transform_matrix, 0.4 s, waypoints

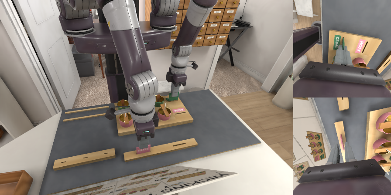R 501 -11 88, 0 1 -100, -100 0 0, 20. L 261 200 78, -1 0 -100, 100 -1 -1, 3. Base. Camera 796 -77 513, -76 20 -62, 24 97 1
right matrix: 0.000 -1.000 0.003 0.501 -1.000 0.000 0.006 -0.011 -0.006 -0.003 -1.000 0.088; gripper: 0.020
left matrix: 0.008 1.000 -0.006 0.261 1.000 -0.008 -0.005 0.200 -0.005 -0.006 -1.000 0.078; gripper: 0.003
base: 0.000 0.000 0.000

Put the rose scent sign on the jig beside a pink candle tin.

right matrix: -0.005 -1.000 -0.001 0.501 -1.000 0.005 0.000 -0.007 0.000 0.001 -1.000 0.058
left matrix: 0.005 1.000 -0.005 0.261 1.000 -0.005 0.002 0.201 0.002 -0.005 -1.000 0.070; gripper: 0.000
